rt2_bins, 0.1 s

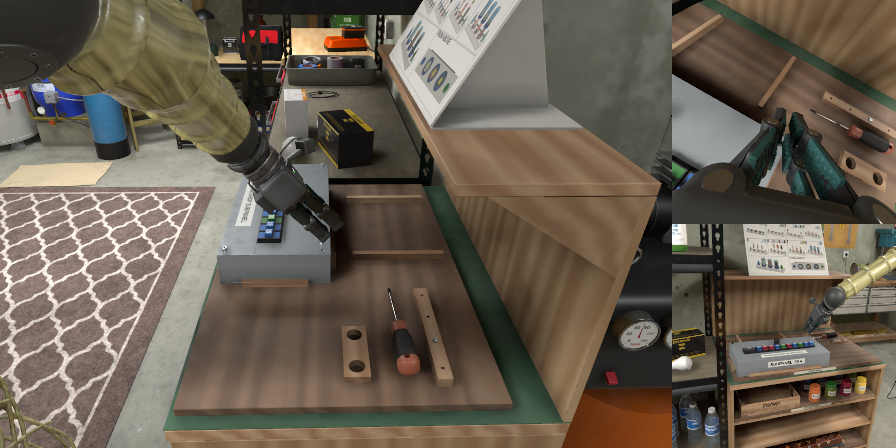R 780 -180 131, 63 -11 -77, -17 -99 0, 7. Camera 472 -844 558, 38 77 -50, 90 -44 1

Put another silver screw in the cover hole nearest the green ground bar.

0 129 127 127 128 128 128 255
